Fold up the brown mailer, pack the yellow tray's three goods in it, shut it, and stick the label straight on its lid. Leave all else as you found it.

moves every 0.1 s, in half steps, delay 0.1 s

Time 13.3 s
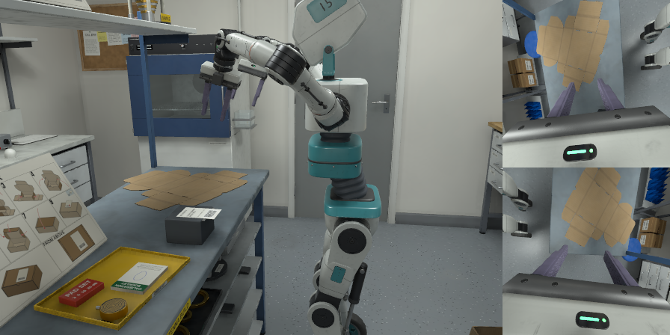C516 R488553703465592483408469523090e571513756 L466553598475592530594531484056e523510517

R502500502 L500500502
hold
hold
hold
R496512497500502500500 L491514505500502500460
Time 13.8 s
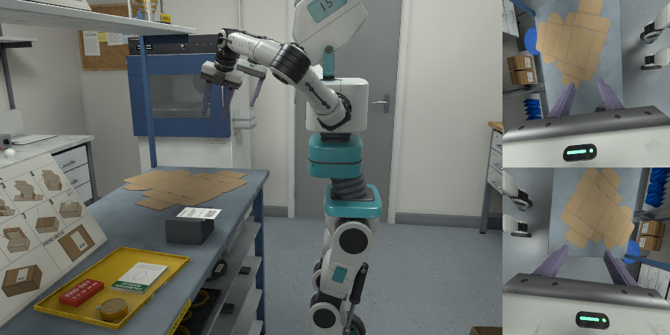C516 R487553702465592482407469522090e569513756 L467553596474592529594531486056e524509516

R492528497500506500500 L482530509500506500460
R487552496500510500500 L467554517500510500460
R481570493502514502500 L456574523500514500460
R477582492502516502500e486510502 L449588528500516500467e460520522
R477586492500518502500e482508497 L446590530502518502500e457520525
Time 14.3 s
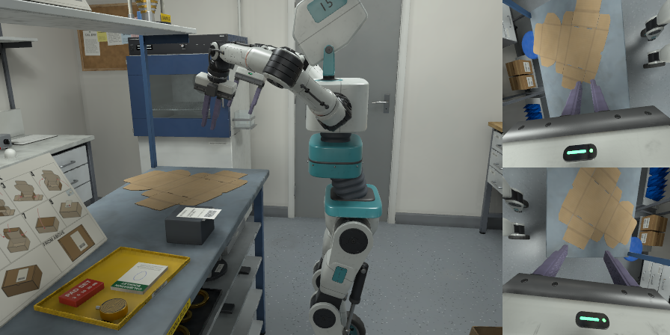C516 R485563701464592486409468528090e567515756 L460564600477592530593530479016e519513518

R477586492500518502500e476508496 L446590530502518502500e455526527
R477586490502518502500 L444592529502516502500e452532531
R477586490501518504500 L444592529502516502500e451534537
R477586490499516504500 L444592529502518502500e451538540
R479584492500516502500 L444592529502518502500e452544543
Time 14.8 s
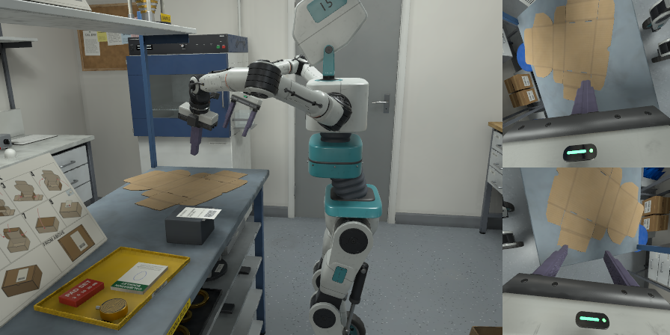C516 R478587698460591493416466543090e559517755 L445589608482592534588531465000e506520527

R477584492502518502500 L444590529502516502500
R477582492502518502500e449536488 L446586530502516502500
R481574493500516502500e453544490 L451580528502514502500
R487556496500512502500 L462562520500510502500
R491536494500506502500 L475538514499508504500
